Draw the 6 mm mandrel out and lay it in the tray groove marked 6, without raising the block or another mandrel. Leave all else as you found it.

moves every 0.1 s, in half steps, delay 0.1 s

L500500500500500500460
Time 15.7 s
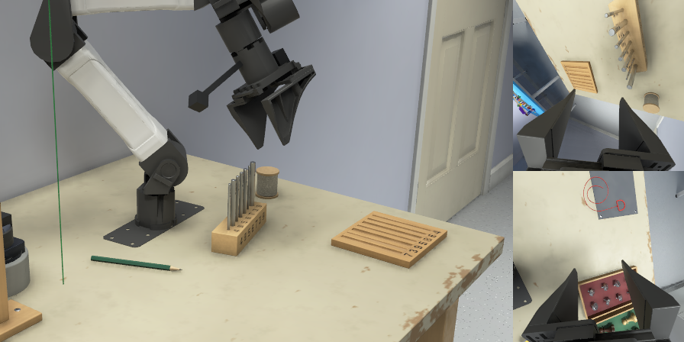C519 R429610401539592510580471447075 L507600560552585493451537579075

L498500499502504501460
L494498499503508499460
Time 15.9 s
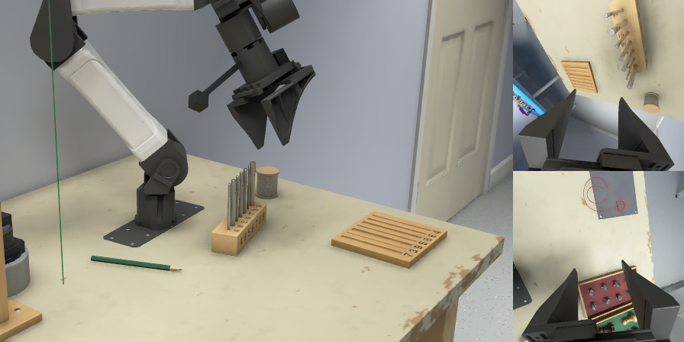C519 R429610401539592510580471447075 L507600560552585493451537579061

L487496499507516499463
L482494496512526497500
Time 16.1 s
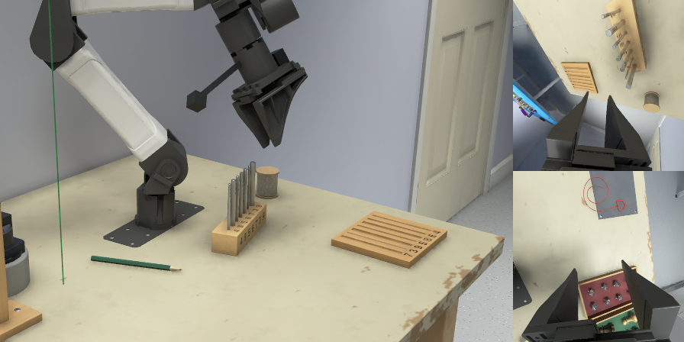C519 R429610401539592510580471447075 L507600560552585492454535581022

L477494497515532496500
L476494496516536494500
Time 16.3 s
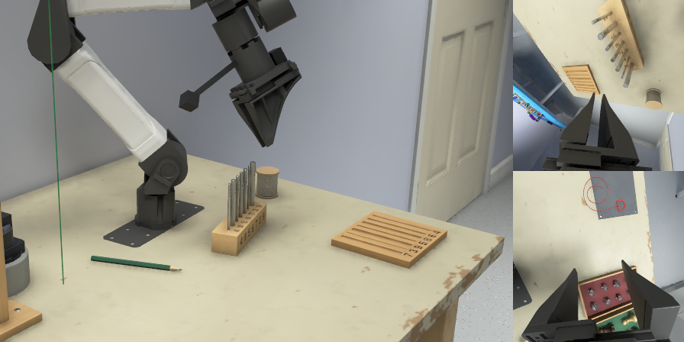C519 R429610401539592510580471447075 L505600560551585491462532587013

L476494496518538495500
L474492495518538495500
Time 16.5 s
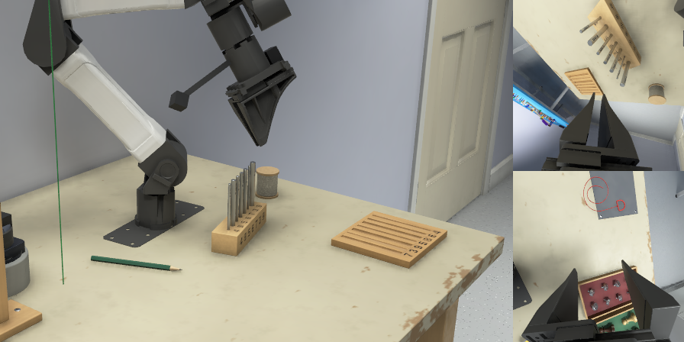C519 R429610401539592510580471447075 L502599559552585489474527593013

L474492495517538496500
L475492498517538496500
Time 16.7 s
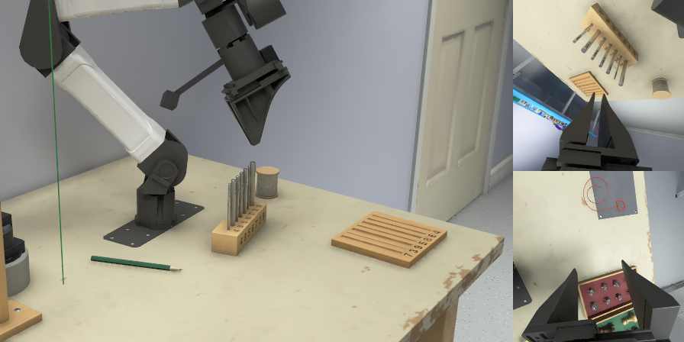C519 R429610401539592510580471447075 L500599559551585488487522597013

L475494498517538496500
L475494498518538495500
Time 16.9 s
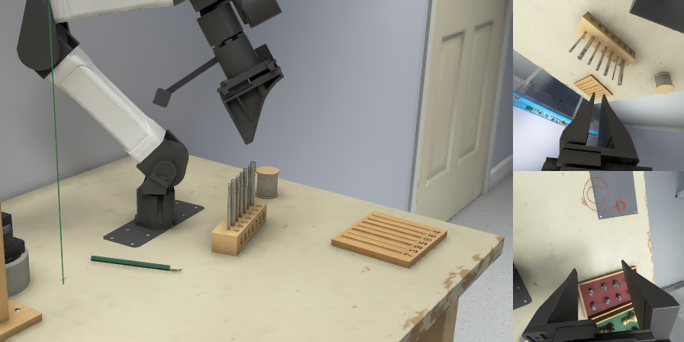C519 R429610401539592510580471447075 L497598558550585486500517599013

L473494497518538495500
L472494499518538495500
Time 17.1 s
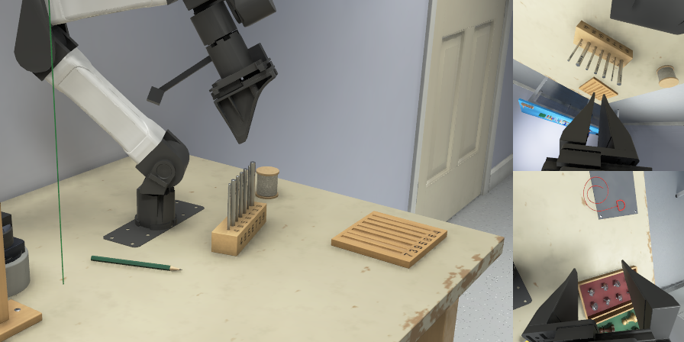C519 R429610401539592510580471447075 L495598558550585484513511599013

L477500498515534496500
L486508498513526495500
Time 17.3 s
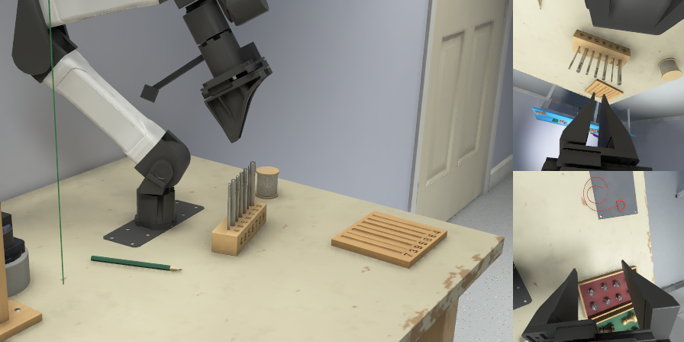C519 R429610401539592510580471447075 L492598558549586483526505596013

L493516497508518497500
L498524499504510500500
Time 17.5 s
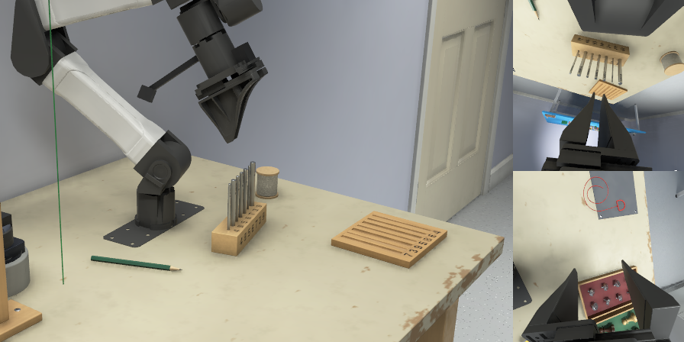C519 R429610401539592510580471447075 L491598557549585482534501594013

L502520501
L502510501503502499500
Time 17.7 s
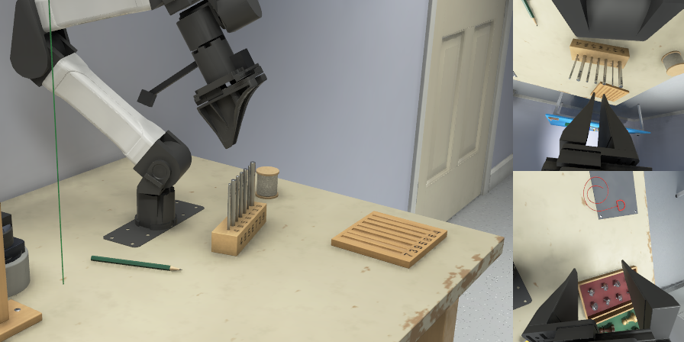C519 R429610401539592510580471447075 L491601557548586481536500593013

hold
hold
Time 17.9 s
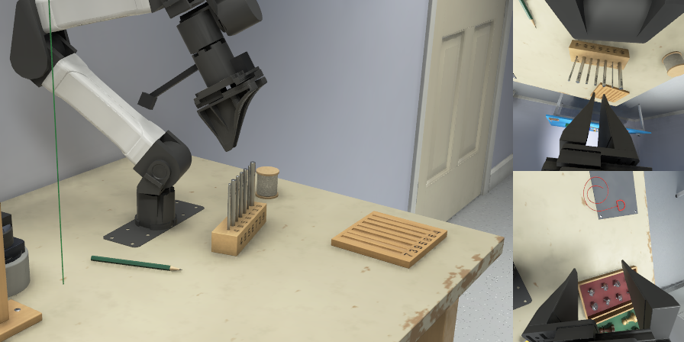C519 R429610401539592510580471447075 L491601557548586482536500593013

L503506497
L505514493498498499500
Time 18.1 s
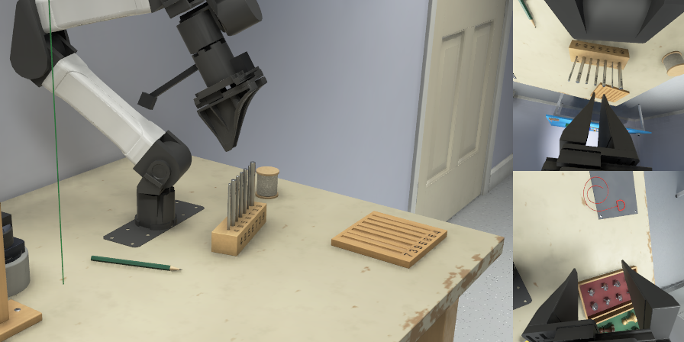C519 R429610401539592510580471447075 L491601557548586482537500593013

L508524491
L508524492
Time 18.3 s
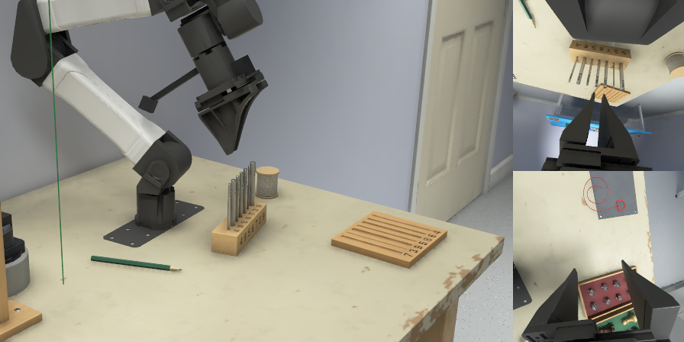C519 R429610401539592510580471447075 L491603556548586481536500593013

hold
L503504499
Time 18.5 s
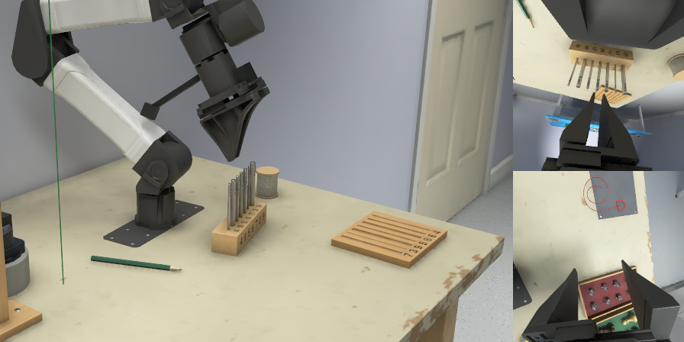C519 R429610401539592510580471447075 L492605555548586481536500593013

hold
hold
L504502500501496503500
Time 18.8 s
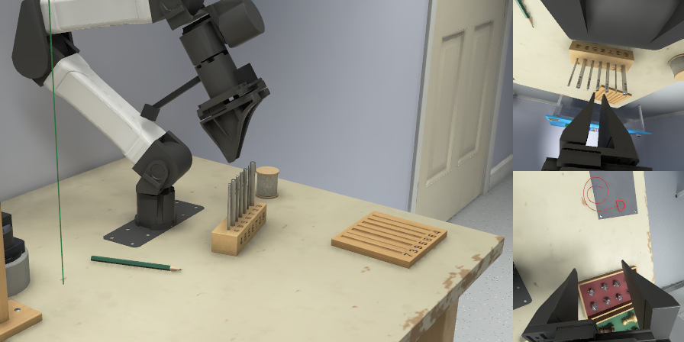C519 R429610401539592510580471447075 L492605555548586481536500593013

L508504497503492508500
L509508495505486513500
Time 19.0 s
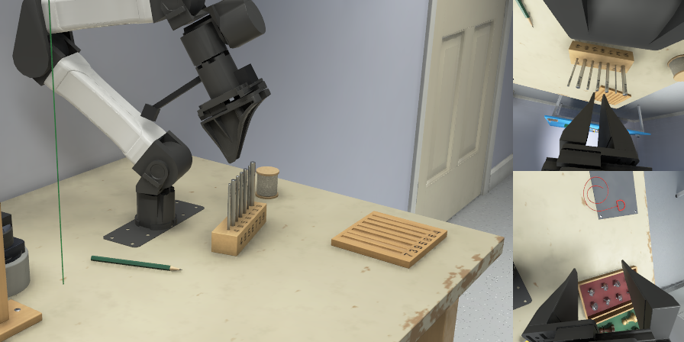C519 R429610401539592510580471447075 L492606555547586482535501594013

L510510493506482516500
L509508495504484515500
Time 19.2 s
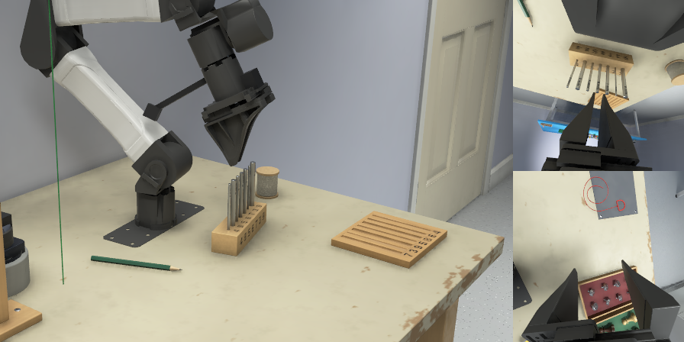C519 R429610401539592510580471447075 L493607555543589486530501595013

L506506496504488511500
L503502497502494505500
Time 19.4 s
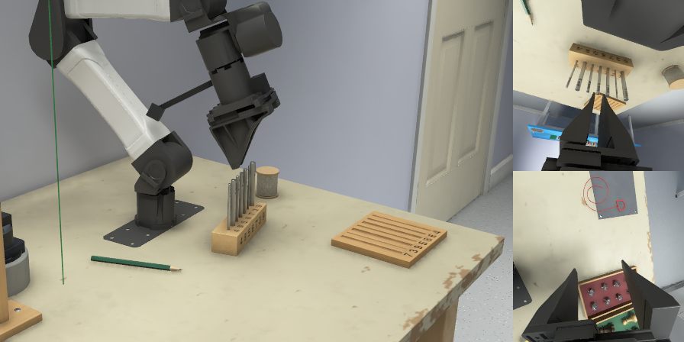C519 R429610401539592510580471447075 L494608554539592489525501597013

hold
hold
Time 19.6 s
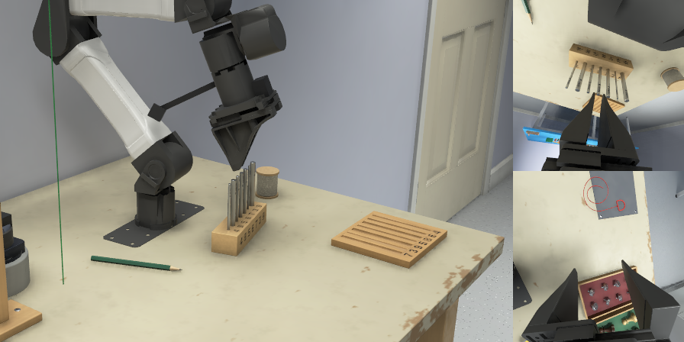C519 R429610401539592510580471447075 L494608554537592491523501597013

hold
L503504499
L504512500499500502500
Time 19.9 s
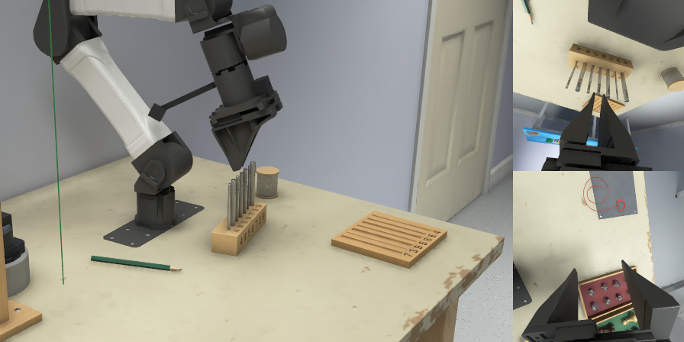C519 R429610401539592510580471447075 L494609554537592491523501597013

L507520499
L507522499
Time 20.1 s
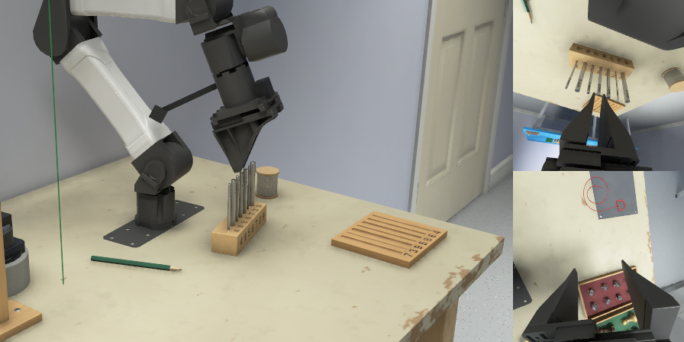C519 R429610401539592510580471447075 L494610554537592490523501597013

L507518499
L505514498
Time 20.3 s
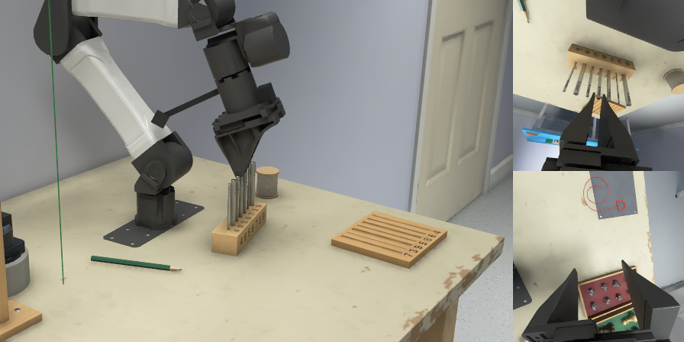C519 R429610401539592510580471447075 L495612554537592490523501597013

hold
hold
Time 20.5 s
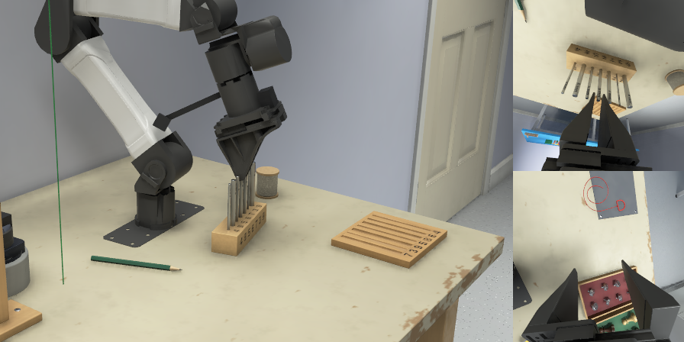C519 R429610401539592510580471447075 L496613554537592490523501597013

hold
L500502500499500502487
hold
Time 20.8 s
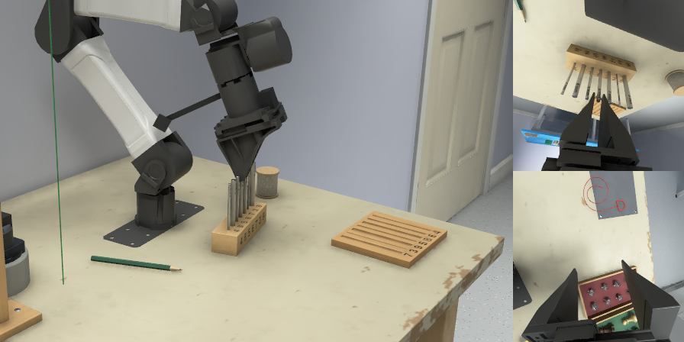C519 R429610401539592510580471447075 L496613554537592490523501597013

hold
hold
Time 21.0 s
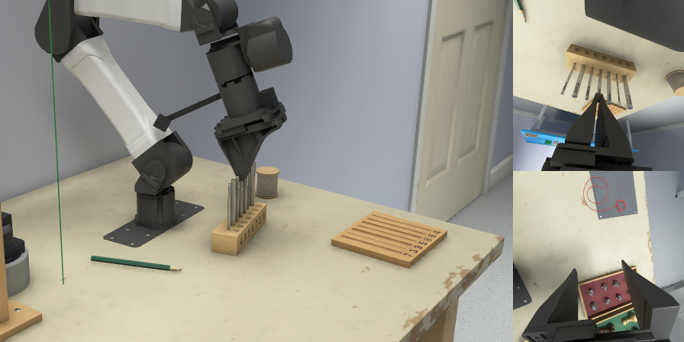C519 R429610401539592510580471447075 L496613554537593490523501597005

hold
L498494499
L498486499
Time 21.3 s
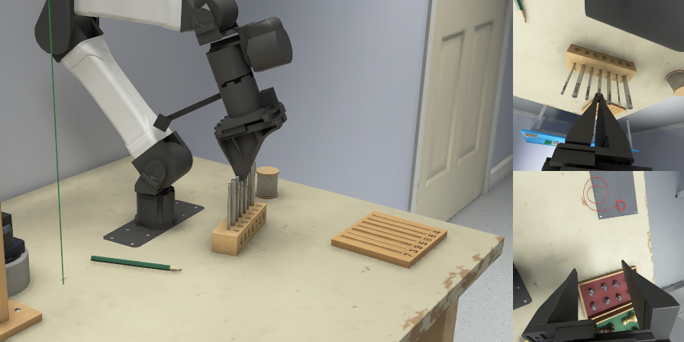C519 R429610401539592510580471447075 L496613554537592490523501597005

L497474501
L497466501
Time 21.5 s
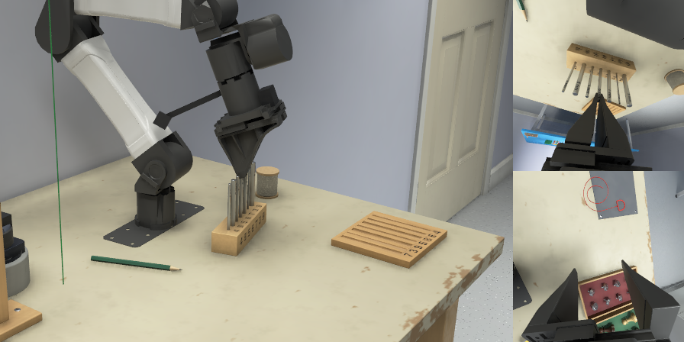C519 R429610401539592510580471447075 L496611554537593490523501597005

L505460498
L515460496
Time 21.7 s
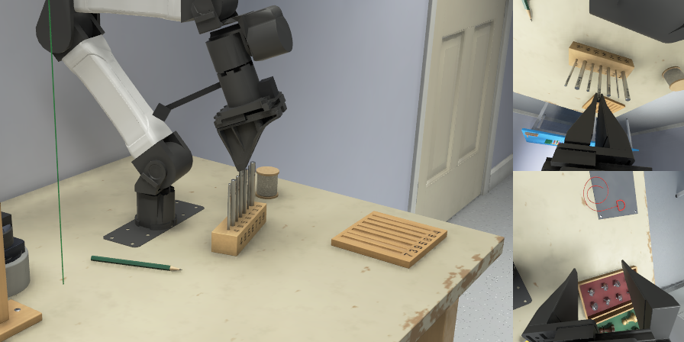C519 R429610401539592510580471447075 L495608554536593490523501597006

L541462496500504500500
L568470499502508501500
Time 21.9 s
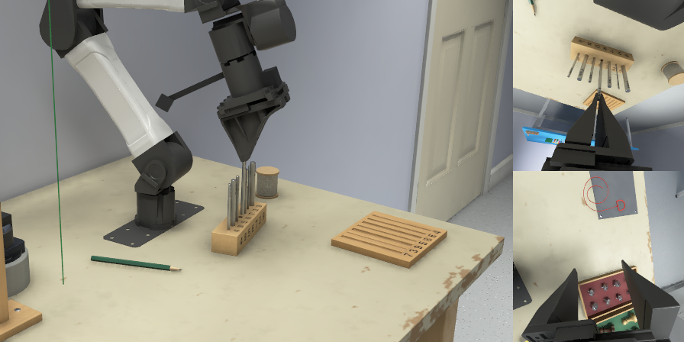C519 R429610401539592510580471447075 L497604553536593490523501597005

L590480509501512503500
L603490519501516507500
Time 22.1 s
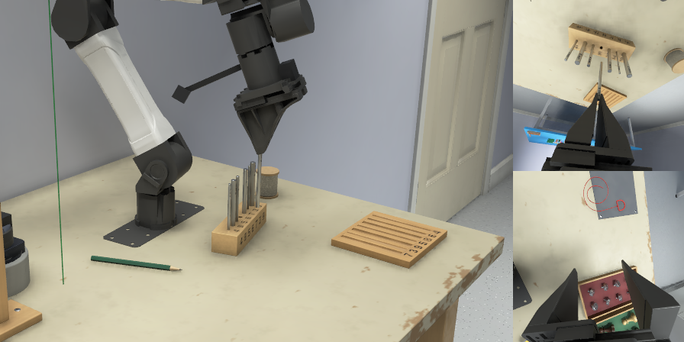C519 R429610401539592510580471447075 L507601554535593490527501596005

L606498527504520511500
L604500531504522511500
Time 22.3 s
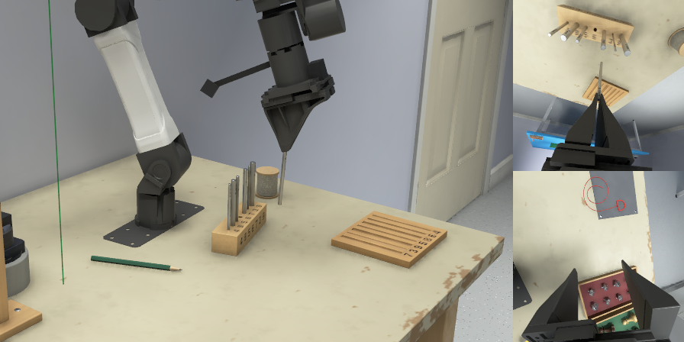C519 R429610401539592510580471447075 L515601556532594489532501595005

L604502531505522509500
L604502531503522508500
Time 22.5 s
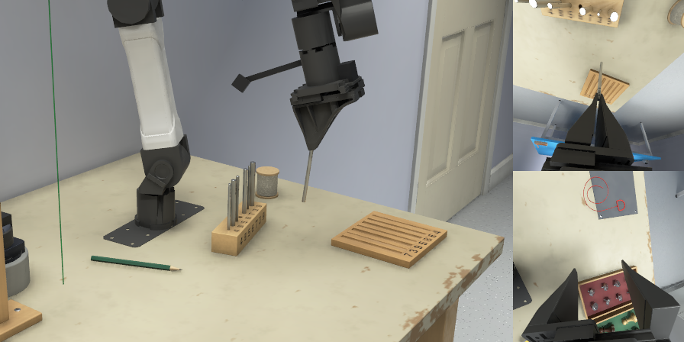C519 R429610401539592510580471447075 L526601559527595488539500592005

L604502531502522510500
L602504532504520511500
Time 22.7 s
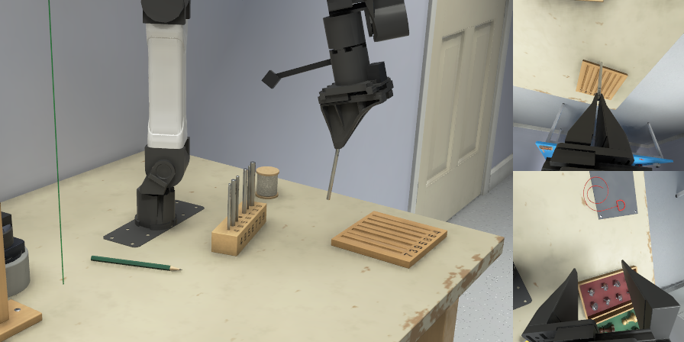C519 R429610401539592510580471447075 L536601562524596487546500589005

L585514526502516510500
L560524518501512507500
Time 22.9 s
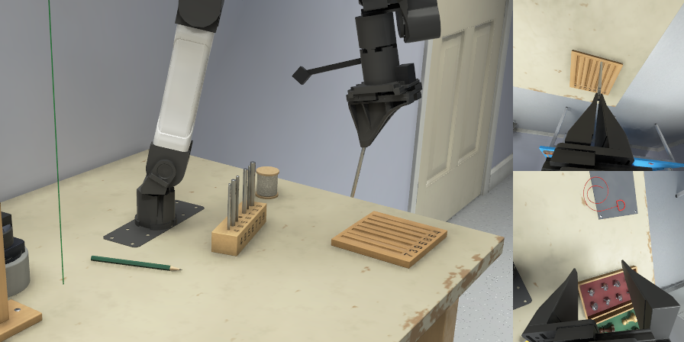C519 R429610401539592510580471447075 L546601565521597487552500586005

L533526510
L515524505
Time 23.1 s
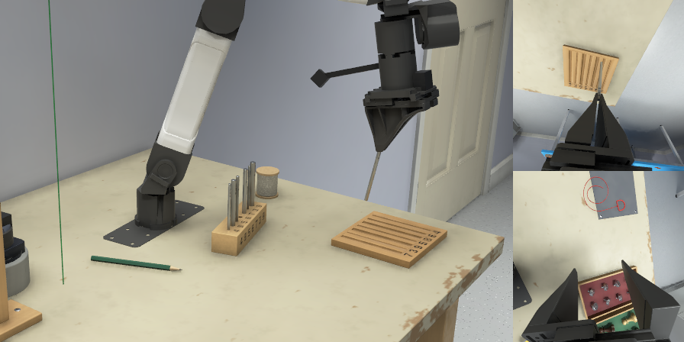C519 R429610401539592510580471447075 L551604567518597487555501584005

L506514501
hold
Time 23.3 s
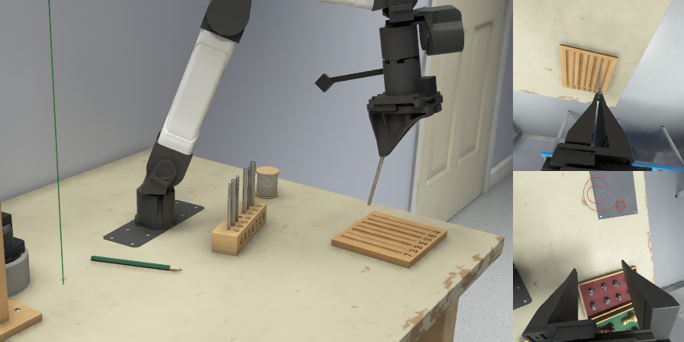C519 R429610401539592510580471447075 L552606567518598487555501584005

L502506501
hold
L500506500500502500509
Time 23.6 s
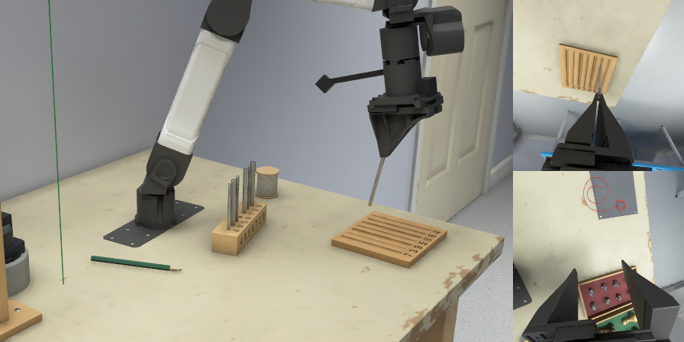C519 R429610401539592510580471447075 L553606567518597487555501584005

hold
L501506503500500496500
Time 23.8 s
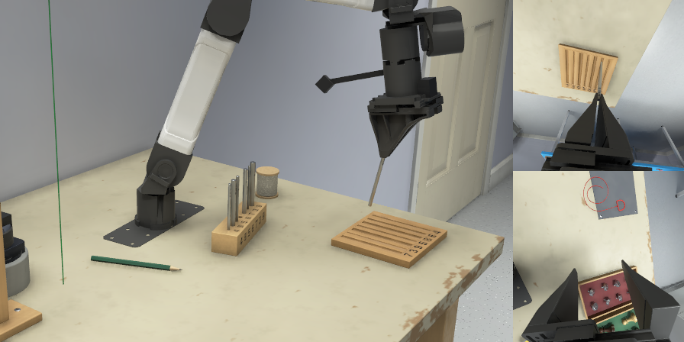C519 R429610401539592510580471447075 L553606567518597487555501583005

L504514502499500493500
L503520499499502493500
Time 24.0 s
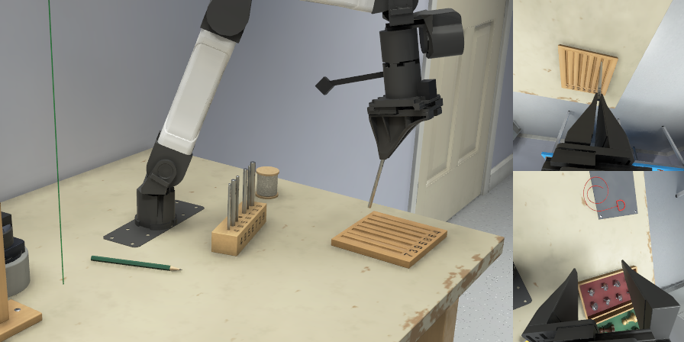C519 R429610401539592510580471447075 L553607568519597487555500584005

L503520499
L503514499
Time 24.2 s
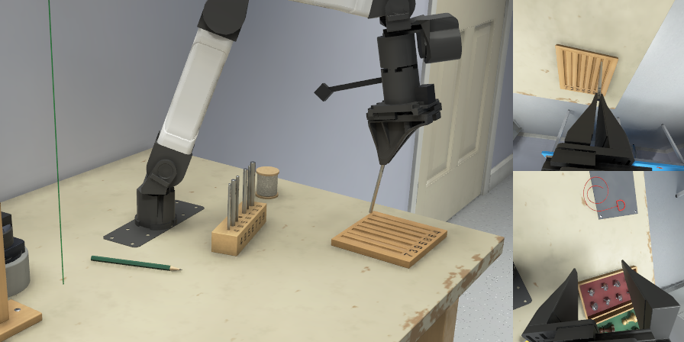C519 R429610401539592510580471447075 L553609567520597487555500583005

L511512496
L518510488499498497500
